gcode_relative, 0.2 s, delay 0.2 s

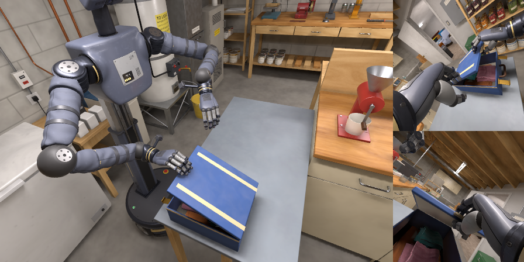R 505 -167 232, 79 8 -61, 60 6 80, 15, tips 16 32 123, 21 62 125, 4 62 125, -13 62 122, -28 67 109. L 473 46 292, 17 -22 -96, -61 74 -28, 35, tips 15 -21 125, 21 -72 125, 4 -72 125, -13 -72 122, -28 -74 109. Base. Camera 856 -552 854, -46 62 -64, 84 53 -9

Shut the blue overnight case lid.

T1 G91 G1 X-4.1 Y-0.4 Z-7.7 A0.4 B-0.6 C0.0 S13.0
T2 G91 G1 X0.0 Y0.0 Z0.0 A0.0 B0.0 C0.0 S35.6
